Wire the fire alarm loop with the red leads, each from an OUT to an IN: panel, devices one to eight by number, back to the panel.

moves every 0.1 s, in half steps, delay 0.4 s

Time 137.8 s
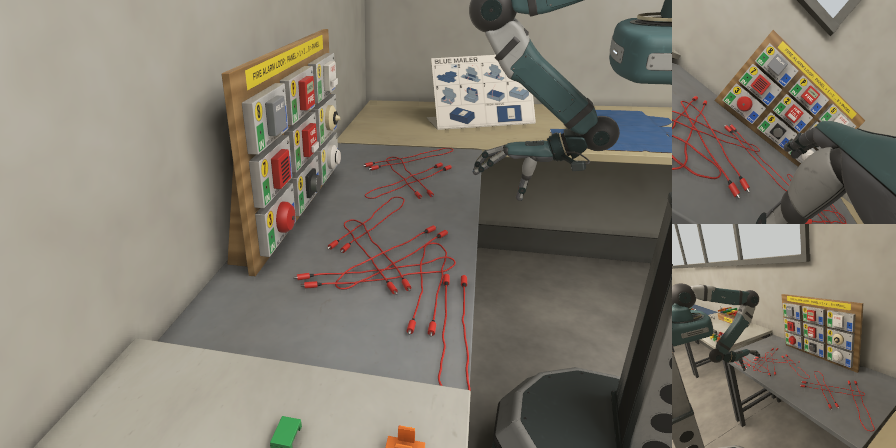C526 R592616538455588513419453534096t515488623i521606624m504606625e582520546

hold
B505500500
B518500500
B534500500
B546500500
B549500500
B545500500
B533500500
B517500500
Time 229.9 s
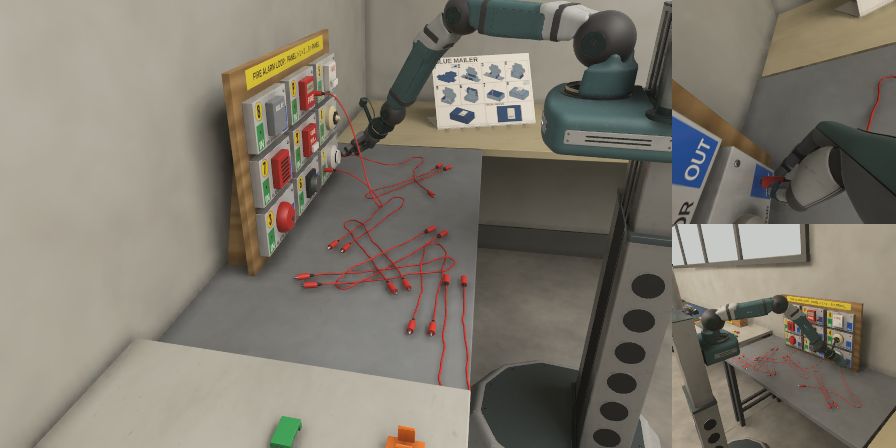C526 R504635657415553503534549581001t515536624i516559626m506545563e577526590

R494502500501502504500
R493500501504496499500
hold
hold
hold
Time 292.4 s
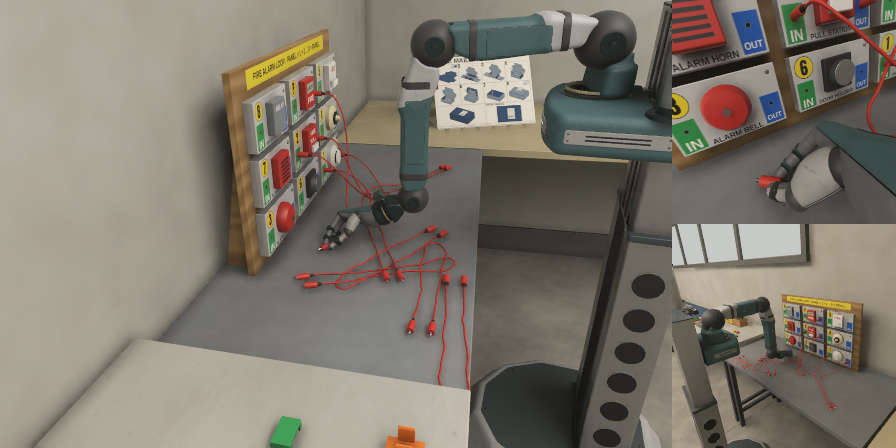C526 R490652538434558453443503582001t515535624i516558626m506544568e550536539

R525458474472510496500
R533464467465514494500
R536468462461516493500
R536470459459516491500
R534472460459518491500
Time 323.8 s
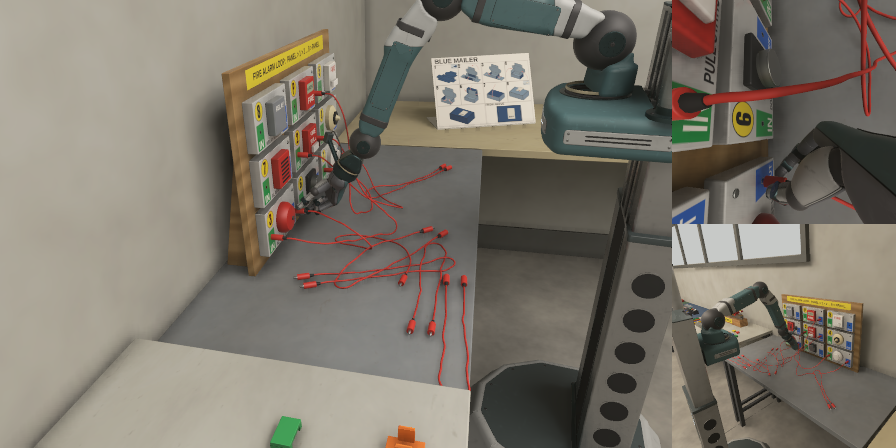C526 R473635553412540475524584549003t515535625i516560626m507546563e554512541

R509502498501500504500m500498505
R504502499m500498504
Rm500499504
hold
hold
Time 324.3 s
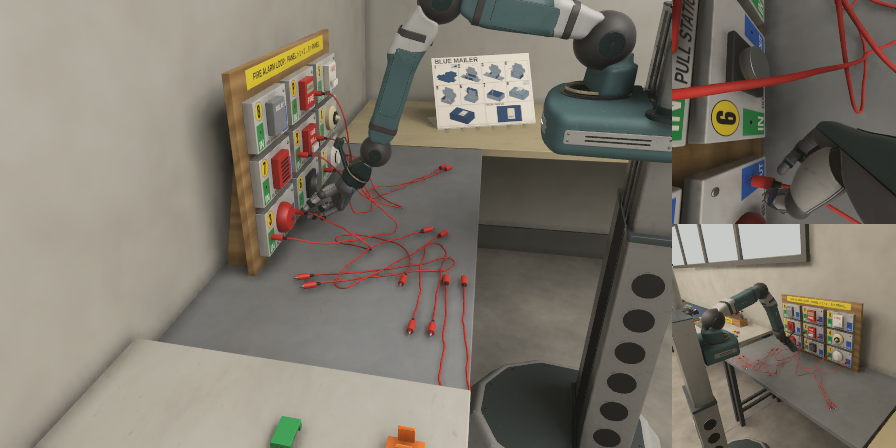C526 R477637551409534475518585550011t515529624i515566625m506544568e553514541

R499498496m500501501
R497498494499500501500t500504500i500494500
hold
Ri501494500
R500500500t500504500
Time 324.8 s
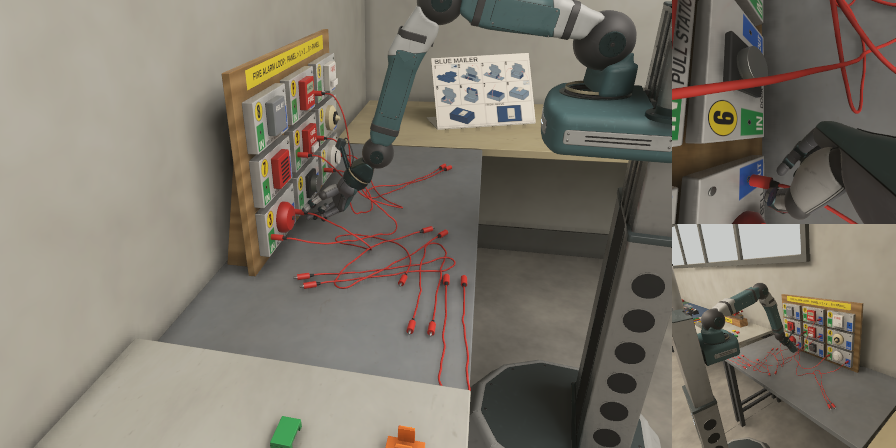C526 R477637551409533475517585550009t515529624i515565626m506542573e553514541

Rt500499500
Rt501504499i501495498m500500499
Rt500503500i500498500m500501500
R498498504
R495496507t500499500m500500501
R491494505500500500500t501503499i501495498m500500499
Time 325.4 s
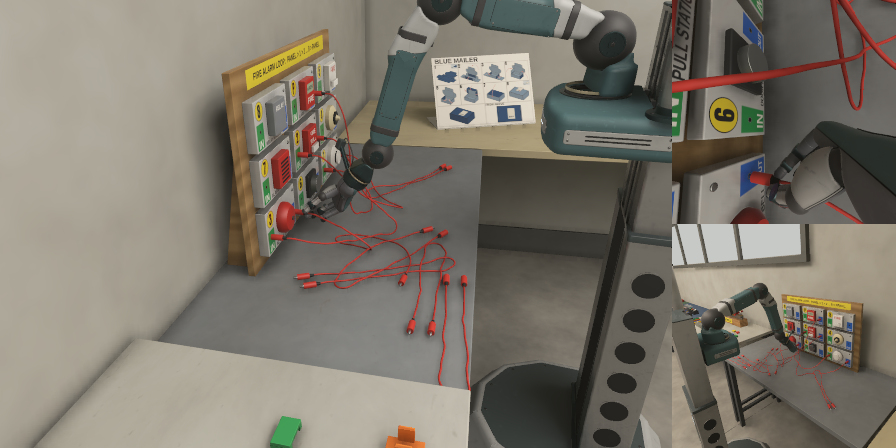C526 R477637550409533475517585550002t515534624i516558626m506543574e553514540

R487494507i501494497m500500497
R481494506
R477494505m500500497
R474496505m500500497
R477498505t505506499m500500497
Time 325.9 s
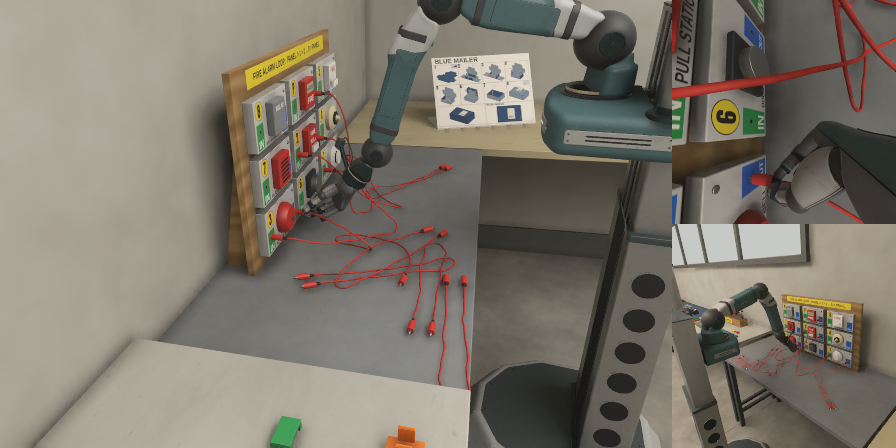C526 R477636551409533475517585550000t515535624i516556626m506544574e553514541

R481498506500500500500t509507499
hold
Rt511508498m500500499
hold
hold
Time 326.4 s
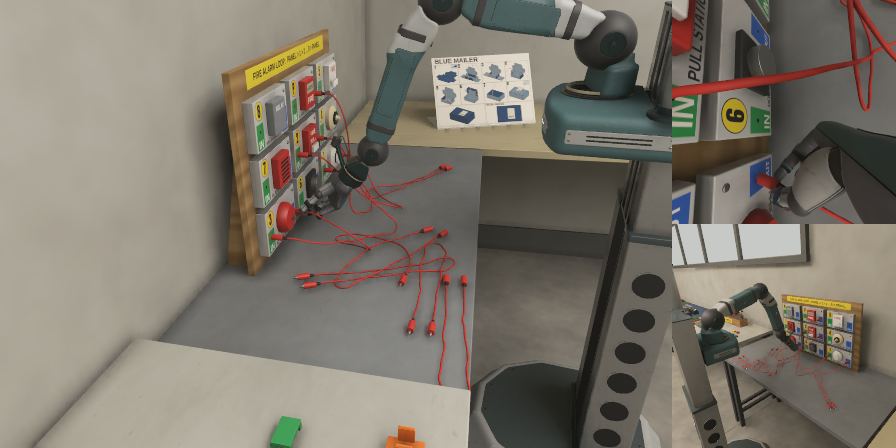C526 R474635551409533475517585550002t509533624i516555624m507544569e553514541

R480496508
R477492507
R478496512t507507499
R487504509t500507499i501492498
R496506501t495502500i501495499
R496504496
R495502491500498500500t498502499i501496499m500500501
